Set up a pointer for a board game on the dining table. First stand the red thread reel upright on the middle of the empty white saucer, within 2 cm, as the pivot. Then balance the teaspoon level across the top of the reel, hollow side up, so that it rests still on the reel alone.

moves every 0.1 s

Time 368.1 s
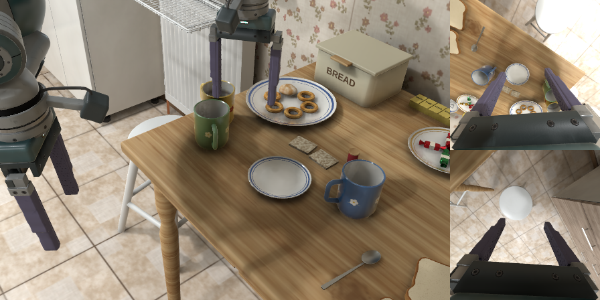C539 R451611353508600503499503400080e393554335 L510605415502600496404503527080e496563468

L500500500500500500466
L504501502499498500500
L509503506498494499500
L516505510496489498500
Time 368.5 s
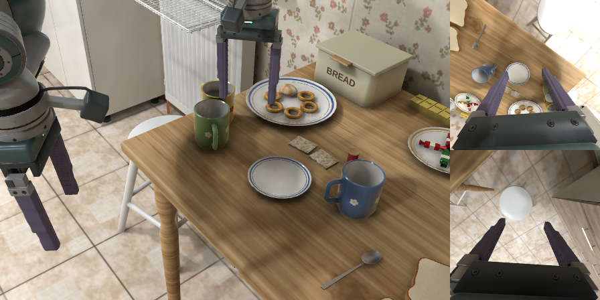C539 R451611353508600503499503400080e393554335 L512605416502600495403503524068e495563469

L520507513494485497500
L524507514493482496500
L526507516493481495500
L526507516493481495500
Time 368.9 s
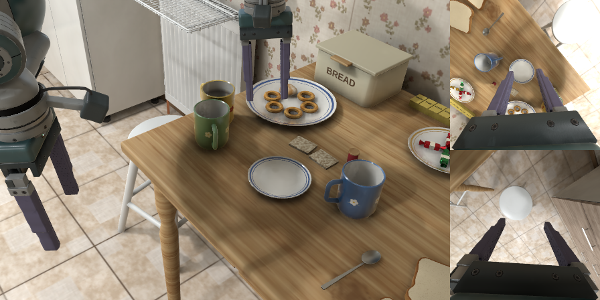C539 R451611353508600503499503400080e393554335 L522608422510599487400510498046e491558478

L526508516492481495500
L526508516492481496500
L526507516492481496500
L526507516493480496500
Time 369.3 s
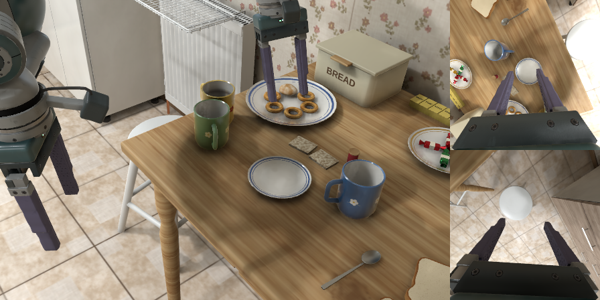C539 R451611353508600503499503400080e393554335 L532611428519596480405513472046e487553484

L526507517493480495500
L527508517493480495500
L527508517492481496500
L526507517492481496500
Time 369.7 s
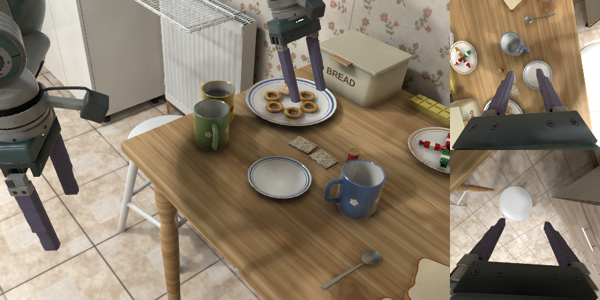C539 R451611353508600503499503400080e393554335 L542614434530593477417514446046e485551486

L526507517493481496500
L526507517493481495500
L527507517493480495500
L526507518492480495500
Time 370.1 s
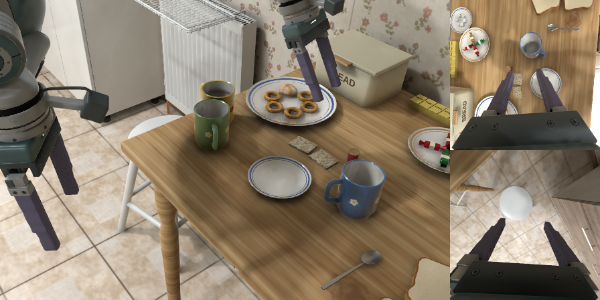C539 R451611353508600503499503400080e393554335 L553617441541588477434512425046e484550487

L526507517492481496500
L526507518493481496500
L526507518493481496500
L525507518493481496500
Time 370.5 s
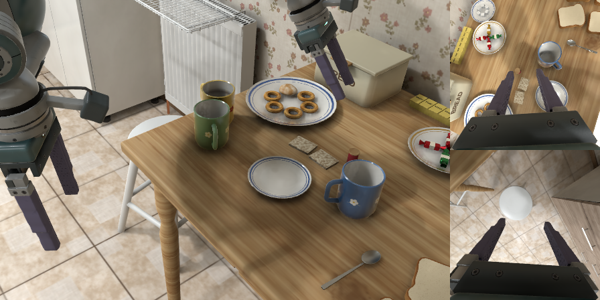C539 R451611353508600503499503400080e393554335 L561620447550584480453507412046e486552485

L524507517493481496500
L522506516494484496500
L518505513496488497500
L512503509498493498500
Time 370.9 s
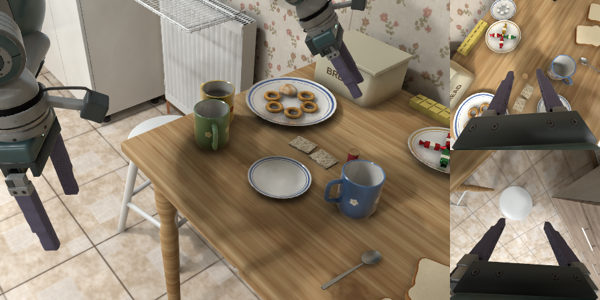C539 R451611353508600503499503400080e393554335 L570622453557580485473501404046e487555483

L505501503499497499500
hold
L500500500
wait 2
R500501500
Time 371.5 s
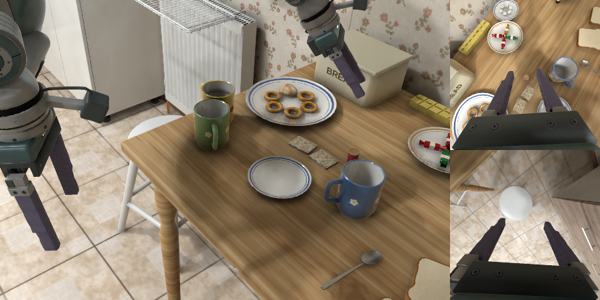C539 R451611353508600503499503400080e393554335 L571622454558580485476500403046e488556483

R500504500e500504500 L500504500e500505500
R500511500e500511500 L500511500e500512500
R500518500e500519500 L500519500e500520500
R500525500e500525500 L500525500e500525500
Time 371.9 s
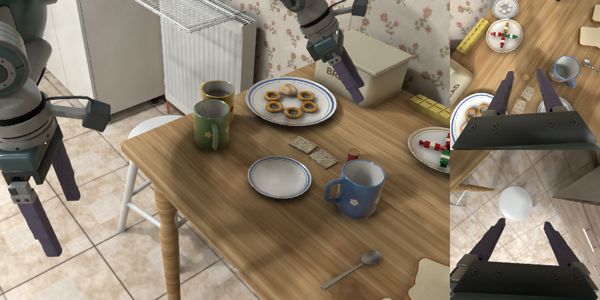C539 R451614353508600503499503400080e393558335 L571626454558580485476500403046e488560483

R500530500e500528500 L500531500e501528499
R500531500e500528500 L500531500e501527499
R500528500e500526500 L500528500e500526500
R500525500e500525500 L500525500e500525500
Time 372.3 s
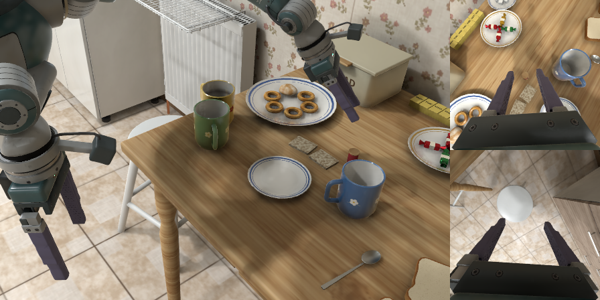C539 R451626353508600503499503400080e393569335 L571638454558580485476500403046e488571483

R500523500e500524500 L500523500e500524501
R500523500e500524500 L500523500e500523500
R500523500e500523500 L500522500e500522500
R500522500e500522500 L500522500e500522500
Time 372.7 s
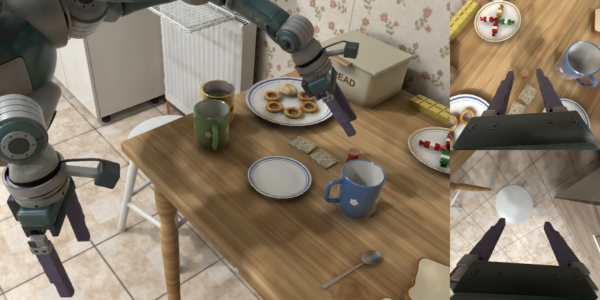C539 R451635353508600503499503400080e393578335 L571647454558580485476500403046e488580483

R500522500e500522500 L500522500e500522500
R500519500e500520500 L500520500e499521501
R500514500e500517500 L500514500e499518502
Le498511502
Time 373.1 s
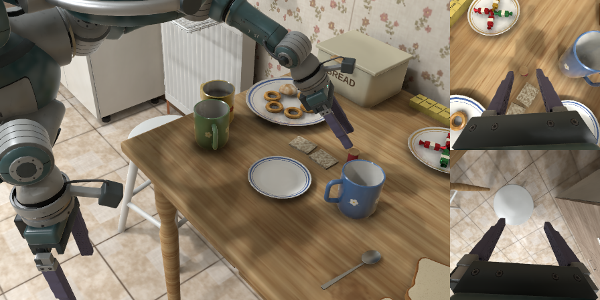C539 R451643353508600503499503400080e393586335 L571655454558580485476500403046e488588483

hold
L500500500
hold
hold
L500502500
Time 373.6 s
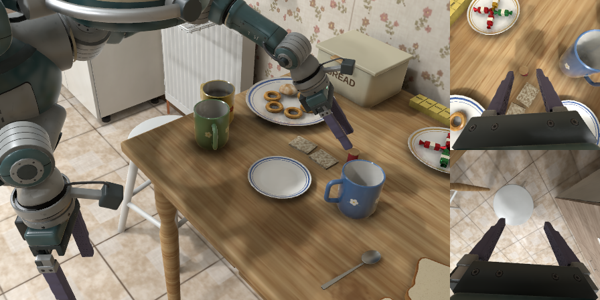C539 R451643353508600503499503400080e393587335 L571655454558580485476500403046e488589483

L503509500
L506517501
L509524500
L511527500500499500500
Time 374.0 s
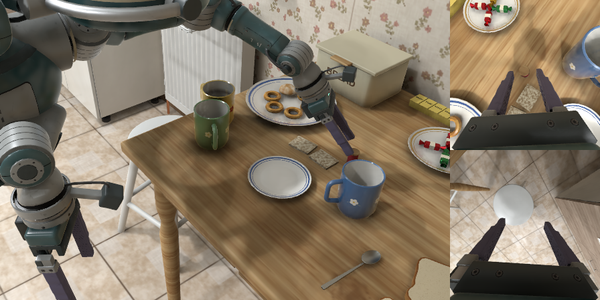C539 R451643353508600503499503400080e393587335 L573660454558580485476500403046e490592481

L511523499
L509517498
L505509499
hold
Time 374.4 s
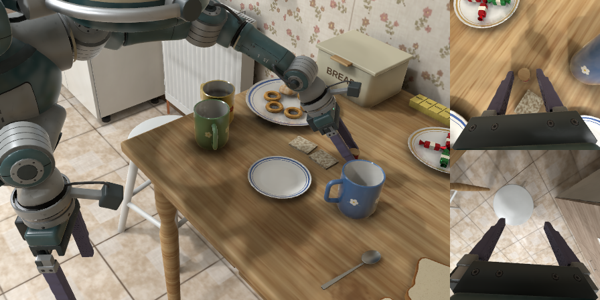C539 R451643353508600503499503400080e393587335 L577667453558580486477500403046e492598476

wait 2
L500500500500500500460
L500500500500500500460
L500500500500500500460
hold
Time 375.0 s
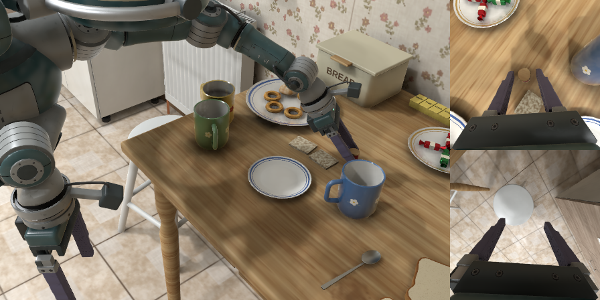C539 R451643353508600503499503400080e393587335 L577667453558580486477500403040e492598475

L500500500500500500460
hold
hold
hold
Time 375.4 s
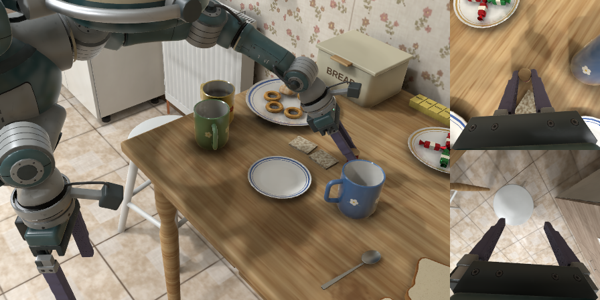C539 R451643353508600503499503400080e393587335 L577667453558580486477500403023e492598475

L499495500
L497484499
L488475495500501500500
L475471490500502500500
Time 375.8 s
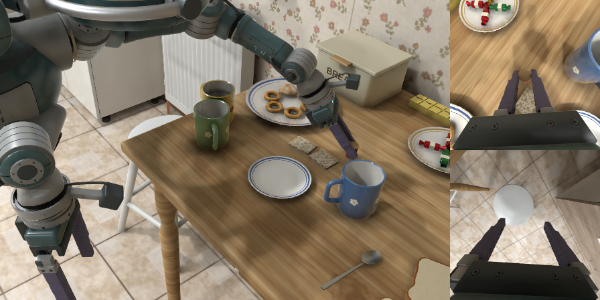C539 R452643353508600503499503400080e393587335 L574661452559580486476500403023e491595478

L460475485500503500500
L450484481
L445493479500502501500
L443499478500503501500
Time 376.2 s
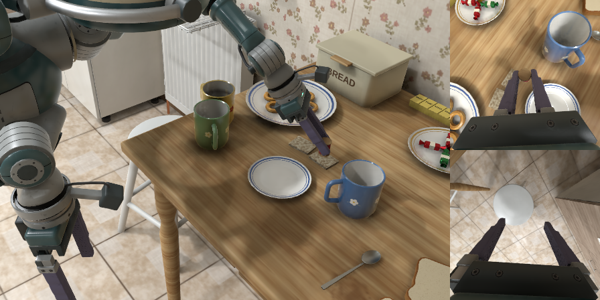C539 R451643353508600503499503400080e393587335 L558655446559579485474501403023e484583487

L444503479
L446507480499502501500
L456511483499502501500
L472515489
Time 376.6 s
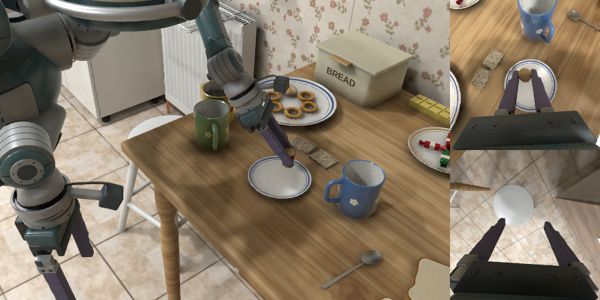C539 R451643353508600503499503400080e393587335 L537657439558579482471500404023e480580491

L485515494
L494509498
hold
hold
hold
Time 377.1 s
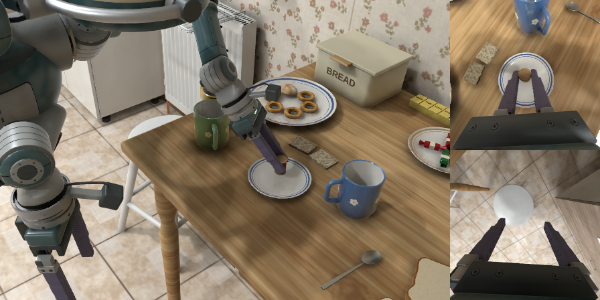C539 R451643353508600503499503400080e393587335 L534660438557580482470500405023e481581490

L500507500
L500513501
L500515501
L500511501500500500520
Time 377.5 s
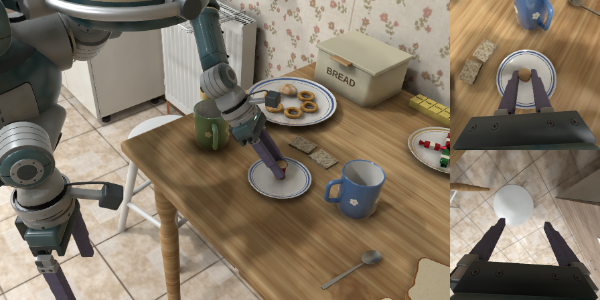C539 R451643353508600503499503400080e393587335 L534665438557580482470500405023e482583489

L500506500
hold
hold
hold
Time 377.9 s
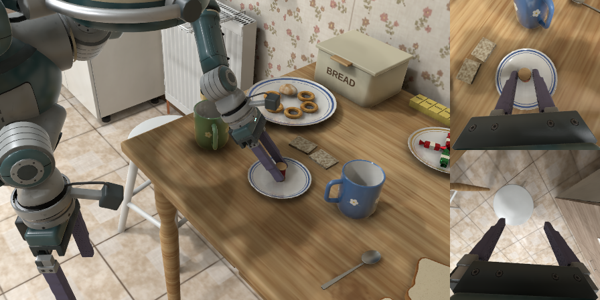C539 R451643353508600503499503400080e393587335 L534666438558580482470500405030e482584489

hold
hold
hold
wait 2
L498490500
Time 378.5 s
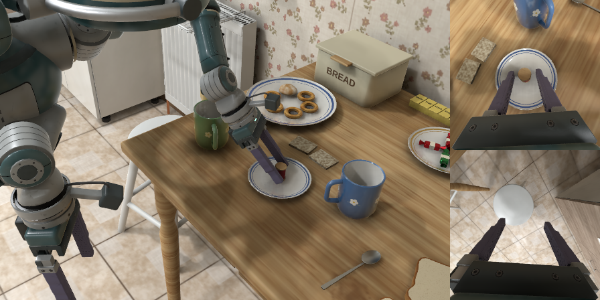C539 R451643353508600503499503400080e393587335 L534666438557580482470500405043e482584489

L497480498500500500487
L498472488500498500500
L500473474501496500500
L502483458500494500500
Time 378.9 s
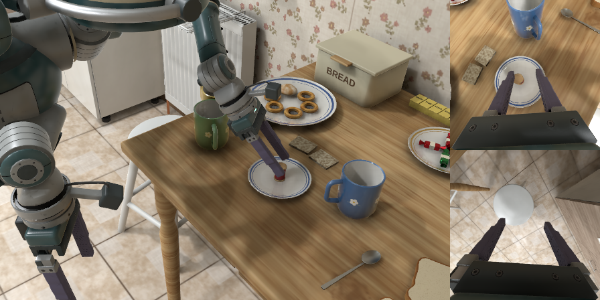C539 R451643353508600503499503400080e393587335 L534656432558580484473500404043e482582489

L505495449500493500500
L509505446500492500500
L513507446500491500500
L517509447500491499500
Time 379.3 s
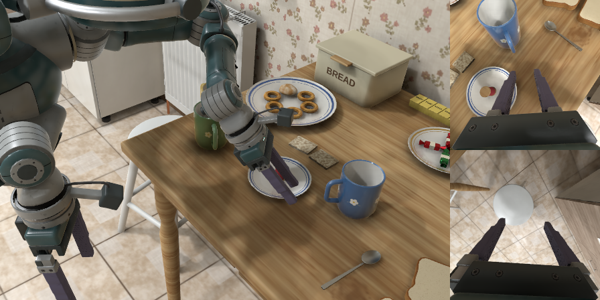C539 R451643353508600503499503400080e393587335 L537657414559580490483500402037e493597474

L520509448500492499500
L524509451500492499500e509522441
L527508453499492499500
L529507455499492499500
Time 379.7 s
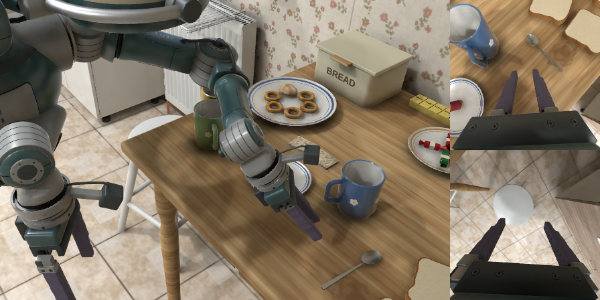C539 R451643353508600503499503400080e393587335 L545660394560580497494500400030e497608450

L529508459500493499500
L523506468500495499500
L517504477500497499500
L511501488
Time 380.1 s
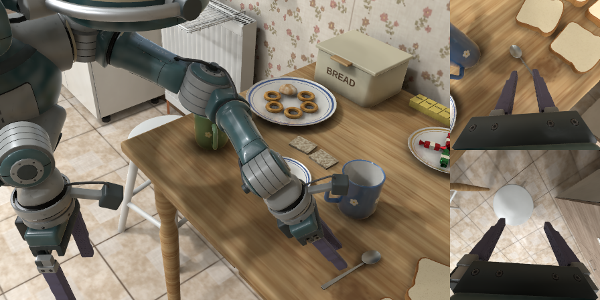C539 R451643353508600503499503400080e393587335 L553663381559581502502500400030e494609430

hold
R500500500 L502500500499500499500
hold
hold
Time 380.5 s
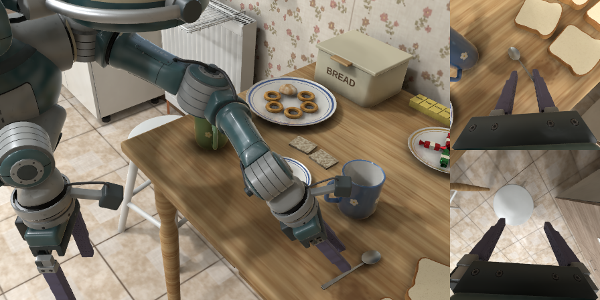C539 R451643353508600503499503400080e393587335 L555663380560580501502500400030e493609428

hold
L505509501
L510517501
L511520500
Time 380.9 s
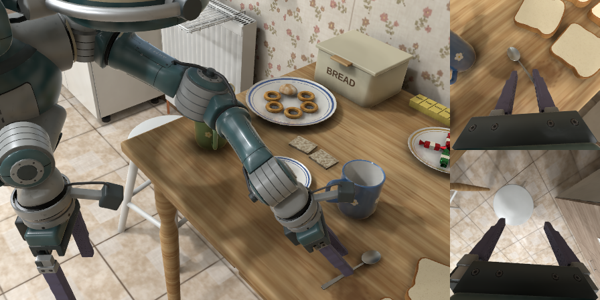C539 R451643353508600503499503400080e393587335 L557667380560580501503500400030e493610427

L509515500
L504508501500499499500
L501503504500497499485
L497500507500495500500
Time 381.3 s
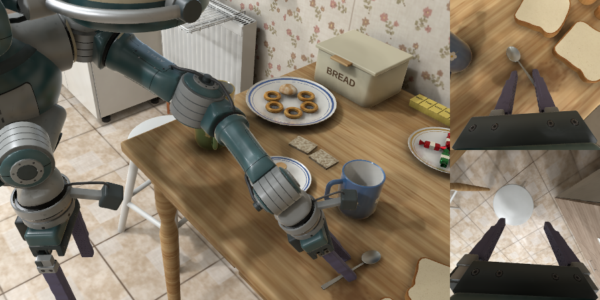C539 R451643353508600503499503400080e393587335 L559670381560580503505500400030e491611424

L496500510500493500500
L495500511500492500500
L496501511501493500500
L496500508500495500500
